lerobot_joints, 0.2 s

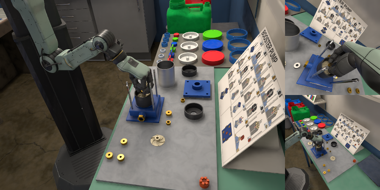R joints -36 -5 123 2 -81 -2, 419 281 933, 0 0 -100, 78 63 0, 11, tips 18 40 149, 31 72 150, 8 69 149, -13 50 73. Torso joints 730. Base. Camera 1186 -53 1548, -73 31 -61, 48 87 -13
{"j1.pos": -36.4, "j2.pos": -5.5, "j3.pos": 123.5, "j4.pos": 1.7, "j5.pos": -81.1, "j6.pos": -2.1, "grip.pos": 9, "thumb_x.pos": 18.0, "thumb_y.pos": 40.4, "thumb_z.pos": 148.6, "index_x.pos": 31.0, "index_y.pos": 71.6, "index_z.pos": 149.6, "middle_x.pos": 7.6, "middle_y.pos": 69.1, "middle_z.pos": 149.4, "ring_x.pos": -13.4, "ring_y.pos": 49.8, "ring_z.pos": 72.5, "t1.pos": 730.0, "forward.pos": 0.0, "left.pos": 0.0, "turn_left.pos": 0.0}

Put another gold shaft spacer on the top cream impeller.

{"j1.pos": -36.5, "j2.pos": -5.3, "j3.pos": 123.9, "j4.pos": 1.6, "j5.pos": -81.6, "j6.pos": -1.9, "grip.pos": 10, "thumb_x.pos": 18.0, "thumb_y.pos": 39.4, "thumb_z.pos": 148.6, "index_x.pos": 30.0, "index_y.pos": 71.6, "index_z.pos": 149.6, "middle_x.pos": 7.6, "middle_y.pos": 70.1, "middle_z.pos": 149.4, "ring_x.pos": -13.4, "ring_y.pos": 49.8, "ring_z.pos": 72.4, "t1.pos": 730.0, "forward.pos": 0.0, "left.pos": 0.0, "turn_left.pos": 0.0}
